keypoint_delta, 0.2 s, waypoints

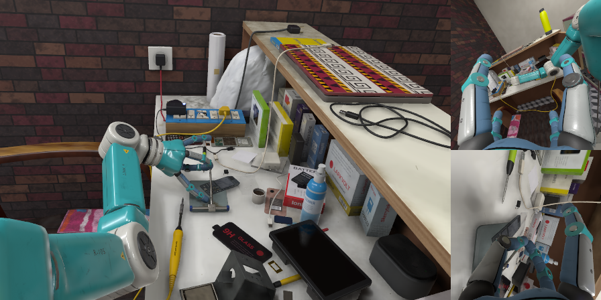R -12 469 715, 86 41 31, 51 -72 -47, 0, tips 0 -4 121, 75 0 122, 0 6 122, -81 0 119. L -567 200 390, 97 7 22, 23 -31 -92, 126, tips 0 73 123, 73 0 123, 0 -73 123, -73 0 123. Camera 528, 3 51 86, 100 -7 0

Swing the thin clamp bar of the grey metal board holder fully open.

R502515497500495509500497507t500522481i500500500m500467467r505500502 L502501503499500499499500499
